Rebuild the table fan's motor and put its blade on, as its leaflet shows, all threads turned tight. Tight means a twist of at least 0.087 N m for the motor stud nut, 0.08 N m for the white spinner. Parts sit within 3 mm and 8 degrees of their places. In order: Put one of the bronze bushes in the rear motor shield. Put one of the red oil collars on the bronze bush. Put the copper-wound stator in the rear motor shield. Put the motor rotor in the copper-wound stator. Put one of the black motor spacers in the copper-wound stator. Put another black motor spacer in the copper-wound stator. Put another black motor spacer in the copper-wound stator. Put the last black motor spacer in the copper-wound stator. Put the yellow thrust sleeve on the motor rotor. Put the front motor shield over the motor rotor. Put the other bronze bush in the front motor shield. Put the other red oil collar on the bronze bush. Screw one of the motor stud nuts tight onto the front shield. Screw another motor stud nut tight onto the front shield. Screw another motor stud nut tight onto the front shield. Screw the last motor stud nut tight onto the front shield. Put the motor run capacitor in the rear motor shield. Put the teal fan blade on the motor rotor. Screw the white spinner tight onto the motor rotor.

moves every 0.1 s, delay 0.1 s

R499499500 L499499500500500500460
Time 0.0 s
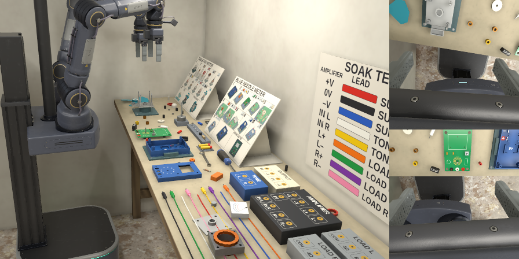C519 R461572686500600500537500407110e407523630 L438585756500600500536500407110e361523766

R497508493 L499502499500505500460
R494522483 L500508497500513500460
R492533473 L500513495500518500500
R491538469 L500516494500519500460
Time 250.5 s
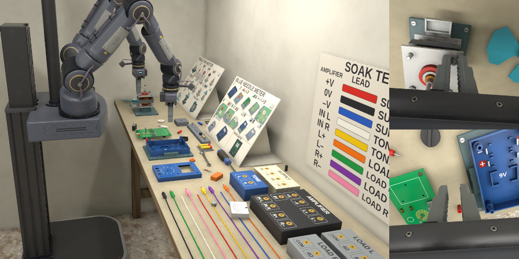C519 R480634659500600500507500400016e451515617 L432633775500600500468500595009e410509738

L499500499500547500500
L499500499500555500500
L499500499499555500500
L499500499499556500500
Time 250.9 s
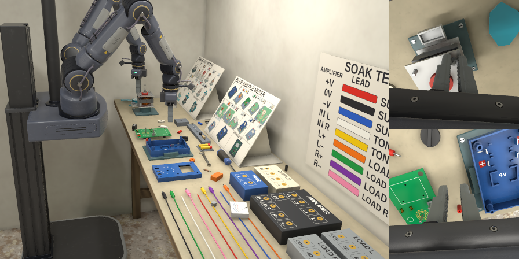C519 R480634659500600500507500400016e451515617 L432633775500600501522499597009e405507744

L499500499500555500500
L499500499500555500500
L499500499500555500500
L499500499500555500500
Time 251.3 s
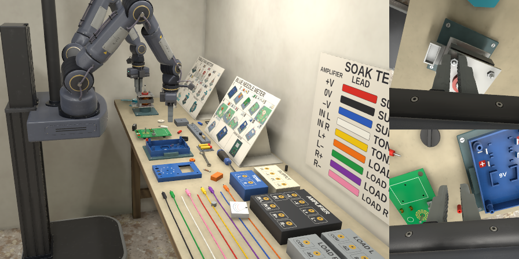C519 R480634659500600500507500400016e451515617 L432633775500600501588500548009e399507750

L499500499499555500500
L500500499499556500500
L500500499500555500500
L500500499500556500500
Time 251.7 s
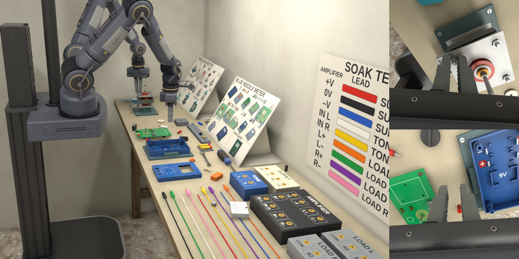C519 R480634659500600500507500400016e451515617 L432633775500600500595500467009e394508756

L500500499500556500500
L500500499500554500500
L500500499500555500500
L500500499500555500500
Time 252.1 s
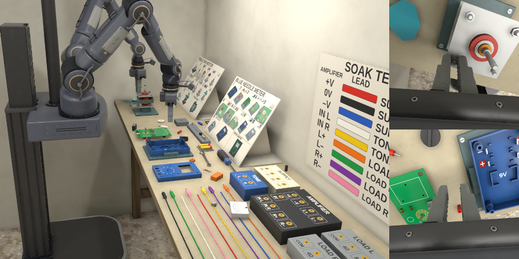C519 R480634659500600500507500400016e451515617 L432633775500600500539500408009e390509760

L500500499500556500500
L500500499500555500500
L500500499500556500500
L500500499500555500500
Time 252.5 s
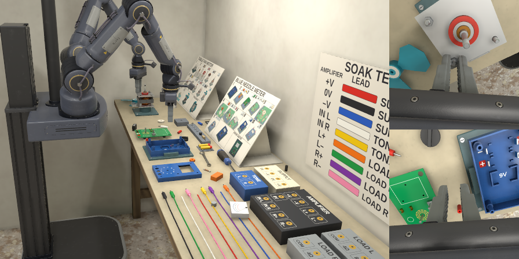C519 R480634659500600500507500400016e451515617 L432633775500600500458500409009e387511764

L500500499500555500500
L500500499500556500500
L500500499499555500500
L500500499499555500500
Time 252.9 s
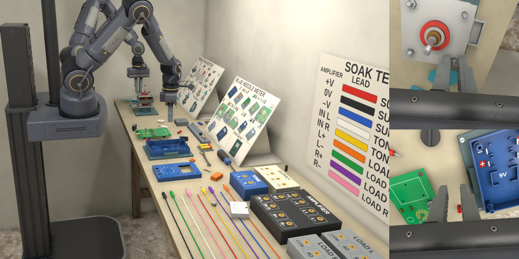C519 R480634659500600500507500400016e451515617 L432633775500600501404500471009e384513768

L500500499500557500500
L500500499500556499500
L500500499500556500500e491508511
L499500499500556500500
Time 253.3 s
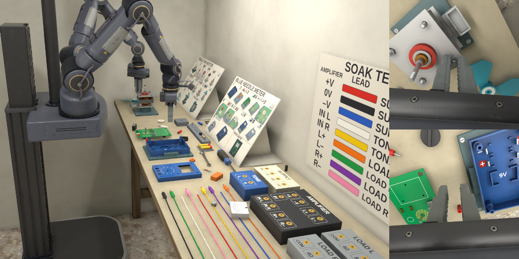C519 R480634659500600500507500400016e451515617 L432633775500600501414500551009e381515772

L499500499499551500510
L499500499500532500507
L499499499500510500500
L500499499
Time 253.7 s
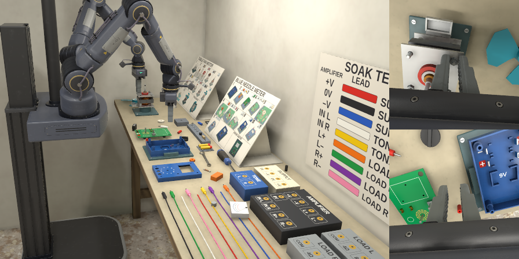C519 R480634659500600500507500400016e451516617 L432633775500600501467499594019e378518775

hold
L499500499500500500500
hold
L499499499
hold
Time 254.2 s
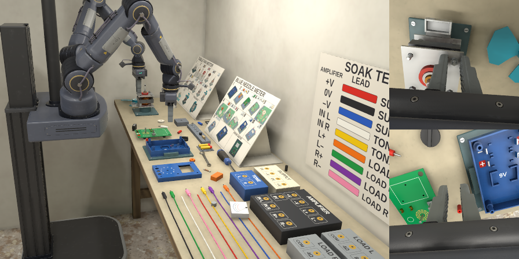C519 R480634659500600500507500400016e451516617 L432633775500600500469500595016e378518775

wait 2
L499499499500477499500
L499499499500453499500
L499499500500445500500
L499499500500445500500
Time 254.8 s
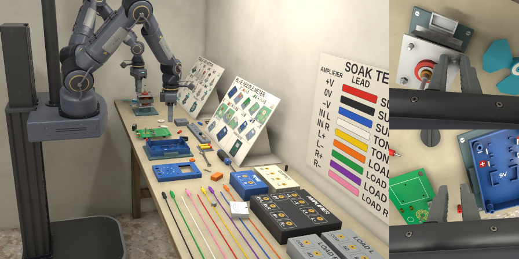C519 R480634659500600500507500400016e451516617 L432633775500600500438500579016e379517774

L500499499500445500500
L499500499500445500500
L499500500500445500500
L499499499500444500500
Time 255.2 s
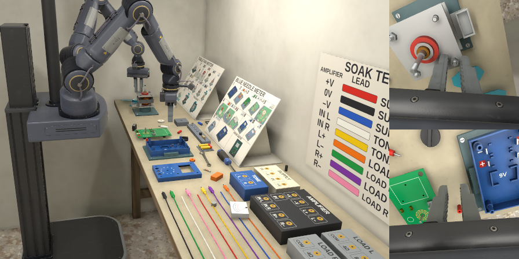C519 R480634659500600500507500400016e451516617 L432633775500600500400500508016e382514770

L499499499500444500500
L499499499500444500500
L499499499500445500500
L500499499500445500500
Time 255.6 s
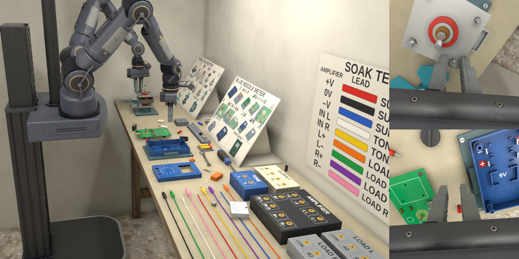C519 R480634659500600500507500400016e451516617 L432633775500600500428500430016e385512766

L500499500500445500500
L499499500500444500500
L499499499500444500500
L499499499500445500500
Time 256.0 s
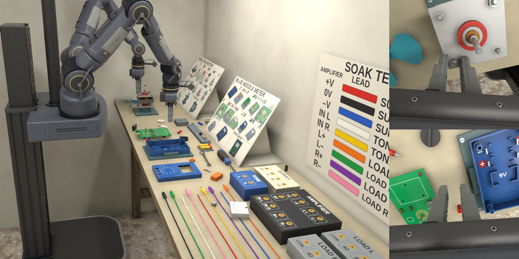C519 R480634659500600500507500400016e451516617 L432633775500600500504500400016e389510762

L499500499500445500500
L499500499500444500500
L499499499500445500500e509498492
L499499499500444500500
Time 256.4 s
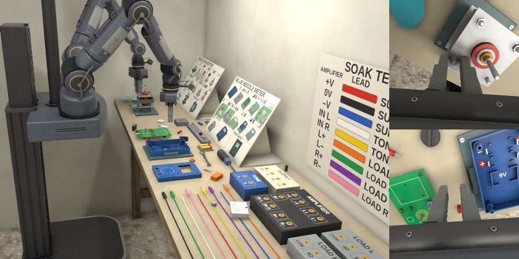C519 R480634659500600500507500400016e451516617 L432633775500600500576500435016e393509758

L499500500500444500500
L499500500500445500500
L500499499500446500500
L499499499500444500500
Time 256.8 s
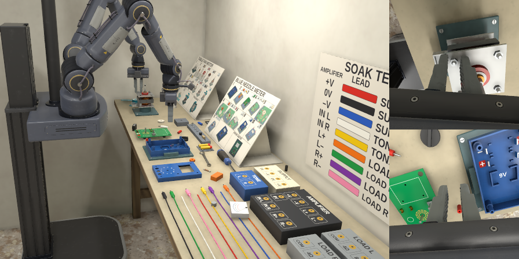C519 R480634659500600500507500400016e451515617 L432633775500600500599500513016e397508753

L499499499501444500500
L499499500501444500500
L500499499500445500500
L500499499500445499500
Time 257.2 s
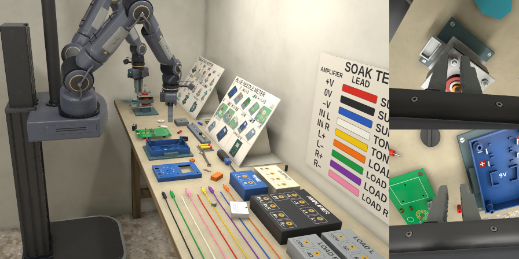C519 R480634659500600500507500400016e451515617 L432633775500600501556500583016e403507746

L499500500500445499500e512502486
L499500500500448500500
L499499499500468500500
hold
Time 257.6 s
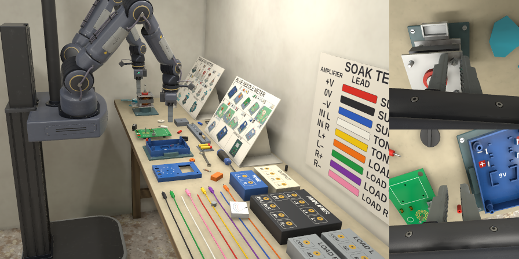C519 R480634659500600500507500400016e451515617 L432633775500600500478500598016e408508740

hold
L499500500500500500484
hold
hold
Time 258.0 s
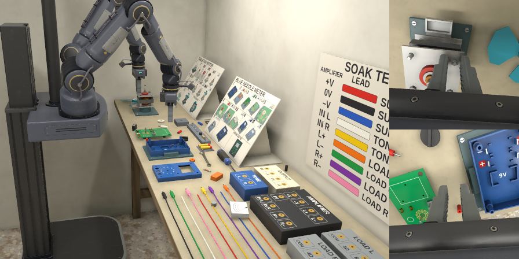C519 R480634659500600500507500400016e451515617 L432633775500600500468500595016e409509739

hold
hold
hold
hold
hold
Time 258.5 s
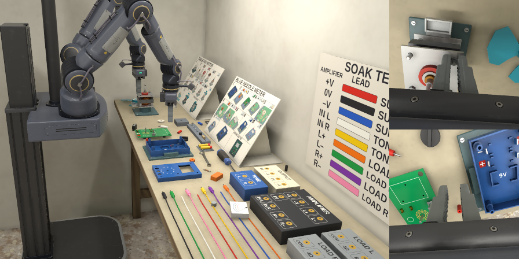C519 R480634659500600500507500400016e451515617 L432633775500600500468500595009e409509739

L499499499500524500500
L499499499500547500500
L499499499500555500500
L499499499500556500500
